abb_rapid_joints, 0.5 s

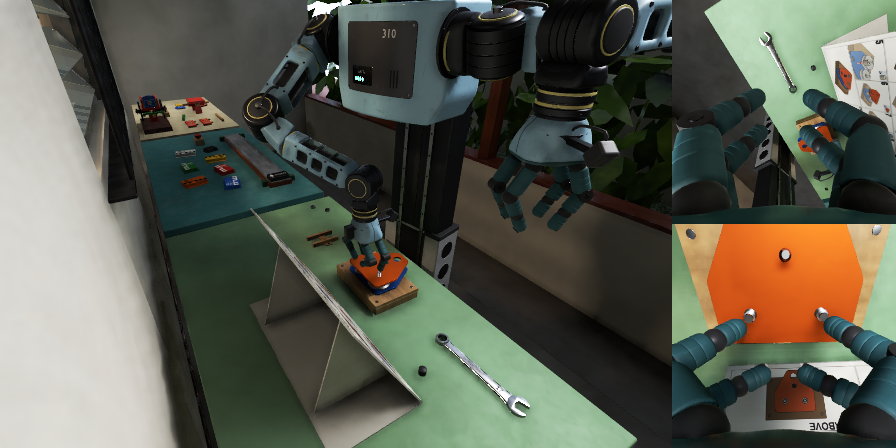R joints 56 0 -115 95 -127 72 -149, 215 74 83, -3 2 -100, 21 98 1, 59, tips 19 -36 120, 19 39 123, -19 18 108, -19 -19 108. L joints 74 121 -72 136 -81 87 -21, 261 430 382, 0 0 -100, 79 -61 0, 30, tips 19 23 131, 19 -23 131, -19 -23 131, -19 23 131. Torso joints 934. Base. Camera 734 579 620, -56 -66 -50, -76 65 -2
T_ROB_R: MoveAbsJ [56.0,-0.2,-114.5,95.2,-126.9,71.6,-149.2], vmax, fine, tool0;
T_ROB_R: g_MoveTo 58.9;
T_ROB_R: Set_thumb [18.6,-36.1,119.6];
T_ROB_R: Set_index [18.6,39.1,123.0];
T_ROB_R: Set_middle [-18.6,18.4,107.9];
T_ROB_R: Set_ring [-18.6,-18.6,107.9];
T_ROB_L: MoveAbsJ [74.3,120.9,-71.7,136.1,-81.3,87.5,-21.1], vmax, fine, tool0;
T_ROB_L: g_MoveTo 30.2;
T_ROB_L: Set_thumb [18.5,23.2,130.8];
T_ROB_L: Set_index [18.6,-23.2,130.9];
T_ROB_L: Set_middle [-18.6,-23.0,130.9];
T_ROB_L: Set_ring [-18.6,23.0,130.7];
Set_torso [933.6];
Set_base [0.0,0.0,0.0];

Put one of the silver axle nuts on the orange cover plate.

T_ROB_R: MoveAbsJ [57.1,-0.9,-114.5,97.1,-127.5,74.0,-147.1], vmax, fine, tool0;
T_ROB_R: g_MoveTo 50.7;
T_ROB_R: Set_thumb [18.6,-33.4,116.5];
T_ROB_R: Set_index [18.6,33.8,116.6];
T_ROB_R: Set_middle [-18.6,32.4,115.9];
T_ROB_R: Set_ring [-18.6,-33.2,116.8];
T_ROB_L: g_MoveTo 29.9;
T_ROB_L: Set_index [18.6,-22.5,130.9];
T_ROB_L: Set_ring [-18.6,22.3,130.8];
Set_base [0.1,-0.1,0.0];
